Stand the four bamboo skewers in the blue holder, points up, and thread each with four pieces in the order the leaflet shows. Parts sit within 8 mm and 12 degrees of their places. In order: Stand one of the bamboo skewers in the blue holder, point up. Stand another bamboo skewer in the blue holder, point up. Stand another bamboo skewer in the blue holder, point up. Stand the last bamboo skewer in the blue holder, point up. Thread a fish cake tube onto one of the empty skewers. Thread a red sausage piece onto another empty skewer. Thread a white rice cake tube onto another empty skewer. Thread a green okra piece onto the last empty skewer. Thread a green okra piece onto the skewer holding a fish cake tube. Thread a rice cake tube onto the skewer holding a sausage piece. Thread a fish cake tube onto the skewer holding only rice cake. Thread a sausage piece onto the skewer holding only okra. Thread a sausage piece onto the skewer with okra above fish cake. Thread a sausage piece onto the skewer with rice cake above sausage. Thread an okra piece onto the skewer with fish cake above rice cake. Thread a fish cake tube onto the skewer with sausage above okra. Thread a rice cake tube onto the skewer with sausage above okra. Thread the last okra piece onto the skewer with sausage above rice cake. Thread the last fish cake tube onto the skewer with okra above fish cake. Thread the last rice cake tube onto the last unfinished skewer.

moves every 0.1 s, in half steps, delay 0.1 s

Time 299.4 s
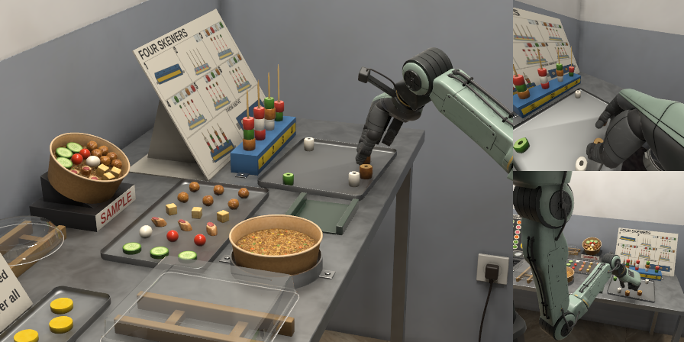C523 R552657645458590506515500599019t520529648i520583650m508552589r487549579e631636550

R505506494498498499500
hold
hold
hold
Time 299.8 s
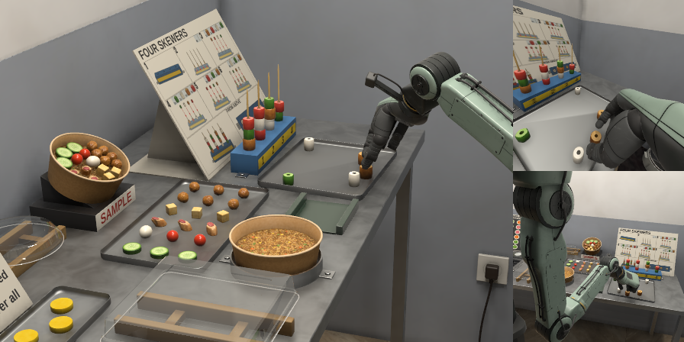C523 R553658643458591506514500599019t520529648i520583650m508552589r487549579e632636549

R502512510
R504526517
R503530513
R500528503
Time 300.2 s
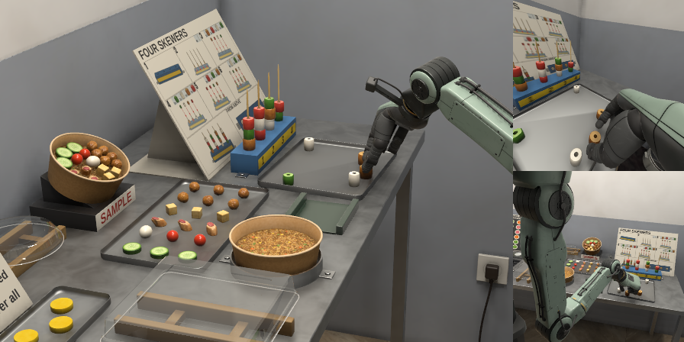C523 R554662646458591505514500599019t520529648i520583650m508552589r487549579e632636550

hold
R498504499
R500502500
hold
